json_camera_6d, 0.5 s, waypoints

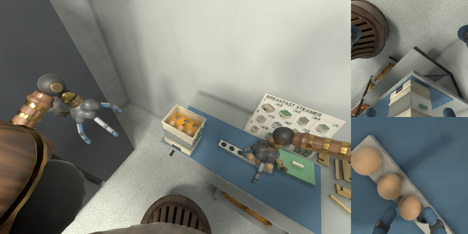R 484 261 820, 0 63 78, -91 -33 27, 169, tips 0 -142 158, 140 0 160, 0 47 179, -47 0 179. L -379 42 720, 27 56 78, -76 -37 53, 195, tips 0 110 179, 110 0 179, 0 -110 179, -110 0 179. Base. Camera 1691, 0 -61 -79
{"right": {"position": [0.484, 0.261, 0.820], "rotation": [-0.425, 0.708, -0.565, -0.905, -0.329, 0.269], "gripper": 0.169, "thumb": [0.000, -0.142, 0.158], "index": [0.140, 0.000, 0.160], "middle": [0.000, 0.047, 0.179], "ring": [-0.047, 0.000, 0.179]}, "left": {"position": [-0.379, 0.042, 0.720], "rotation": [-0.593, 0.736, -0.326, -0.758, -0.374, 0.535], "gripper": 0.195, "thumb": [0.000, 0.110, 0.179], "index": [0.110, 0.000, 0.179], "middle": [0.000, -0.110, 0.179], "ring": [-0.110, 0.000, 0.179]}, "base": [0.000, 0.000, 0.000]}

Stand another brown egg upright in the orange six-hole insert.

{"right": {"position": [0.483, 0.265, 0.825], "rotation": [-0.425, 0.709, -0.563, -0.905, -0.329, 0.269], "gripper": 0.166, "thumb": [0.000, -0.142, 0.158], "index": [0.140, 0.000, 0.161], "middle": [0.000, 0.044, 0.180], "ring": [-0.044, 0.000, 0.180]}, "left": {"position": [-0.380, 0.042, 0.719], "rotation": [-0.593, 0.736, -0.326, -0.758, -0.373, 0.535], "gripper": 0.195, "thumb": [0.000, 0.110, 0.179], "index": [0.110, 0.000, 0.179], "middle": [0.000, -0.110, 0.179], "ring": [-0.110, 0.000, 0.179]}, "base": [0.000, 0.000, 0.001]}
